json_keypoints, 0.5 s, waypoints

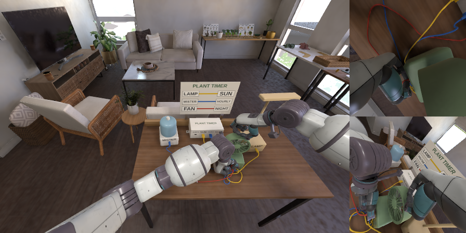R 604 -292 218, 8 -6 -100, 71 71 1, 0, tips 24 49 129, 28 67 131, 9 54 89. L 516 -287 34, 3 -82 -57, 10 -56 82, 0, tips 23 -45 132, 27 -69 135, 9 -56 78. Base. Camera 118 7 750, 75 5 -66, 7 -100 0
{"right": {"points": [594.8, -285.0, 337.1, 597.2, -299.2, 217.5, 611.4, -285.1, 217.8], "thumb": [23.9, 48.9, 128.8], "index": [28.4, 67.3, 130.5], "middle": [9.0, 54.0, 89.4]}, "left": {"points": [512.8, -188.2, 102.2, 517.2, -292.6, 42.4, 515.3, -281.4, 26.0], "thumb": [22.7, -44.8, 132.3], "index": [27.3, -68.7, 135.4], "middle": [8.9, -55.9, 78.3]}, "base": [0.0, 0.0, 0.000]}

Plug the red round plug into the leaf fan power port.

{"right": {"points": [594.1, -285.4, 323.5, 596.5, -300.8, 204.1, 611.3, -286.1, 204.3], "thumb": [24.1, 44.5, 132.3], "index": [26.4, 72.5, 134.9], "middle": [9.0, 54.0, 90.2]}, "left": {"points": [513.1, -187.3, 101.6, 516.4, -292.3, 42.6, 514.3, -281.0, 26.0], "thumb": [26.7, -62.0, 123.2], "index": [31.4, -50.7, 124.2], "middle": [8.9, -56.0, 78.2]}, "base": [0.1, -0.2, 0.000]}
